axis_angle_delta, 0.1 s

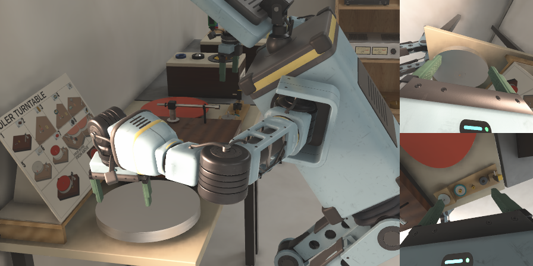R 390 -558 178, 6 0 -100, -20 -98 -1, 110. L 459 397 166, 1 -22 -98, 100 2 1, 110. Base. Camera -40 1573 856, 23 -89 -39, -97 -23 -5

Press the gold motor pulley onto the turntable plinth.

right position: -1.5 -0.7 -0.3; rotation: 0.02 0.78 -0.62 3.4
left position: 0.0 0.0 0.0
